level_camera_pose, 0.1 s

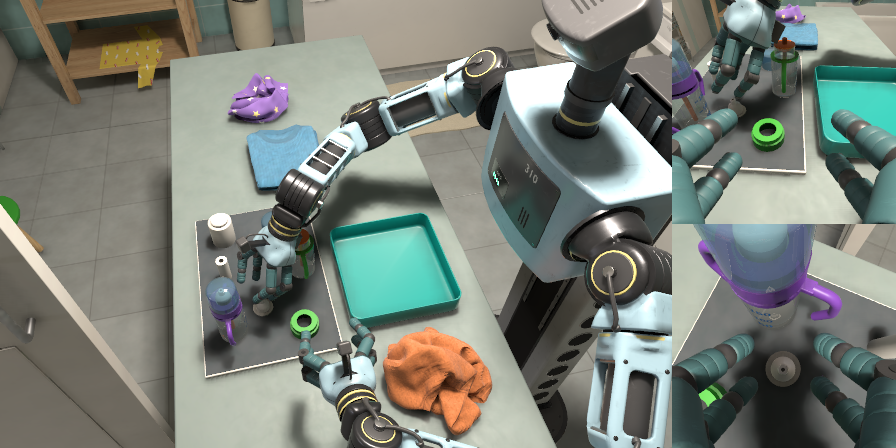R -168 845 557, -42 85 -31, -61 -1 80, 41, tips 19 -28 131, 19 29 131, -19 29 131, -19 -29 131. L -20 783 408, -25 37 89, 96 1 27, 66, tips 19 41 131, 19 -41 131, -19 -41 131, -19 41 131. Base. Camera 937, -1 76 64, 100 2 0
R458711389458585469439499580041t500500500i500500500m500500500r500500500 L495696352475537589596501527066t500500500i500500500m500500500r500500500 B500500500

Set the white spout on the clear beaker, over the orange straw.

R458713389458585469439499580041 Li500499500m500499500r500501500
